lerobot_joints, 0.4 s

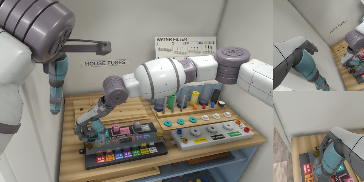R joints 117 9 -102 89 83 -52 45, 665 260 75, -28 0 -96, 71 68 -21, 21, tips 24 29 133, 25 86 135, 9 54 93. L joints 78 72 -14 134 68 -95 38, 575 360 410, 25 9 -96, -97 9 -24, 119, tips 22 14 152, 30 -130 154, 6 -130 154. Torso joints 454. Base. Camera 132 362 650, 75 -41 -52, -44 -90 7
{"right_j1.pos": 117.1, "right_j2.pos": 9.1, "right_j3.pos": -102.4, "right_j4.pos": 89.1, "right_j5.pos": 82.6, "right_j6.pos": -52.1, "right_j7.pos": 44.6, "right_grip.pos": 18, "right_thumb_x.pos": 24.2, "right_thumb_y.pos": 28.7, "right_thumb_z.pos": 133.2, "right_index_x.pos": 25.4, "right_index_y.pos": 85.5, "right_index_z.pos": 135.0, "right_middle_x.pos": 8.8, "right_middle_y.pos": 54.5, "right_middle_z.pos": 92.5, "left_j1.pos": 78.2, "left_j2.pos": 71.8, "left_j3.pos": -13.7, "left_j4.pos": 133.9, "left_j5.pos": 67.7, "left_j6.pos": -94.6, "left_j7.pos": 38.2, "left_grip.pos": 100, "left_thumb_x.pos": 21.5, "left_thumb_y.pos": 13.7, "left_thumb_z.pos": 151.9, "left_index_x.pos": 29.9, "left_index_y.pos": -129.7, "left_index_z.pos": 153.6, "left_middle_x.pos": 5.8, "left_middle_y.pos": -130.2, "left_middle_z.pos": 154.5, "t1.pos": 454.2, "forward.pos": 0.0, "left.pos": 0.0, "turn_left.pos": 0.0}

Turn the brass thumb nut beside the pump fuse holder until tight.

{"right_j1.pos": 113.8, "right_j2.pos": 11.4, "right_j3.pos": -101.7, "right_j4.pos": 90.9, "right_j5.pos": 77.3, "right_j6.pos": -42.7, "right_j7.pos": 34.4, "right_grip.pos": 17, "right_thumb_x.pos": 24.3, "right_thumb_y.pos": 30.2, "right_thumb_z.pos": 132.6, "right_index_x.pos": 24.9, "right_index_y.pos": 86.0, "right_index_z.pos": 134.9, "right_middle_x.pos": 8.8, "right_middle_y.pos": 54.5, "right_middle_z.pos": 93.4, "left_j1.pos": 78.2, "left_j2.pos": 71.8, "left_j3.pos": -13.7, "left_j4.pos": 133.9, "left_j5.pos": 67.7, "left_j6.pos": -94.6, "left_j7.pos": 38.2, "left_grip.pos": 100, "left_thumb_x.pos": 21.5, "left_thumb_y.pos": 13.7, "left_thumb_z.pos": 151.9, "left_index_x.pos": 29.9, "left_index_y.pos": -129.7, "left_index_z.pos": 153.6, "left_middle_x.pos": 5.8, "left_middle_y.pos": -130.2, "left_middle_z.pos": 154.5, "t1.pos": 454.2, "forward.pos": 0.1, "left.pos": 0.0, "turn_left.pos": 0.0}
